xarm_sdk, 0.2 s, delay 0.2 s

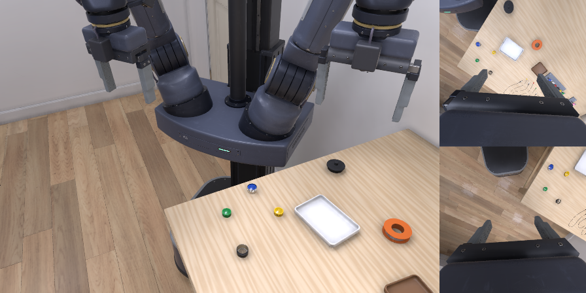R 441 8 291, -3 3 -100, 5 100 2, 95. L 337 406 307, 0 0 -100, 0 100 0, 110. Camera 862 458 603, -68 -41 -61, -49 87 -4
right.set_servo_cartesian([440.8, 8.0, 291.1, 178.6, -1.6, 177.4])
right.set_gripper_position(730)
left.set_servo_cartesian([337.0, 406.1, 307.3, -179.9, -0.1, -180.0])
left.set_gripper_position(850)

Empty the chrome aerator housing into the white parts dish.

right.set_servo_cartesian([403.6, 51.5, 237.1, 167.0, -17.3, 158.2])
right.set_gripper_position(341)
left.set_servo_cartesian([336.8, 405.7, 307.4, -180.0, -0.1, -180.0])
